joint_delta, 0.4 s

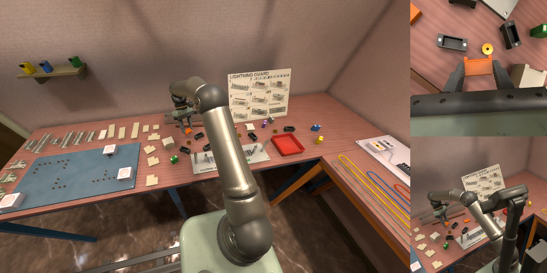R joints -7 49 11 68 -6 91 -23, 569 125 66, -46 -10 -88, -59 77 22, 47. Torso joints 472. Base. Head -12 49. Camera 9 134 631, 65 -13 -75, -20 -98 0

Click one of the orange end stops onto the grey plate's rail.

R607371558705559358347490 B500500500 E500500
